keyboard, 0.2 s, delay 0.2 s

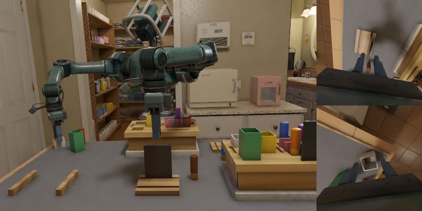R -461 311 996, 1 100 0, -55 1 84, 62. L -13 201 641, 0 100 1, 7 -1 100, 26. Base. Camera 365, -1 18 98, 100 4 0

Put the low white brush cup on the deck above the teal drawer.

R> f3
